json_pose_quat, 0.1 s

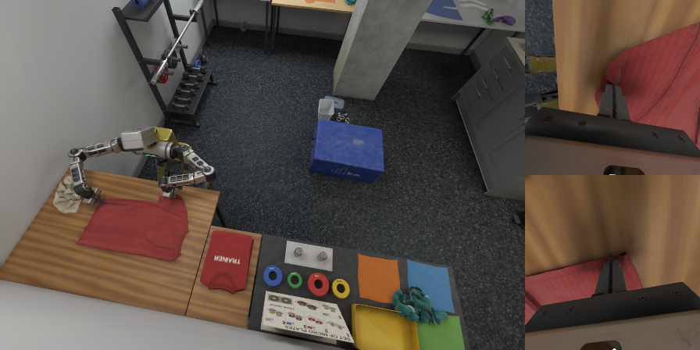R 457 -294 836, -1 0 -100, -100 1 1, 3. L 330 203 851, 0 0 -100, 100 -1 0, 3. Base. Camera 880 902 2361, -48 -6 -87, -16 99 2
{"right": {"position": [0.457, -0.294, 0.836], "rotation": [0.002, 0.705, -0.709, -0.002], "gripper": 0.003}, "left": {"position": [0.330, 0.203, 0.851], "rotation": [0.003, -0.709, -0.705, 0.000], "gripper": 0.003}, "base": [0.000, 0.000, 0.000]}

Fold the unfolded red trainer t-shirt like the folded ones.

{"right": {"position": [0.459, -0.294, 0.844], "rotation": [0.003, 0.704, -0.710, 0.001], "gripper": 0.006}, "left": {"position": [0.337, 0.204, 0.878], "rotation": [-0.001, -0.709, -0.705, -0.004], "gripper": 0.005}}
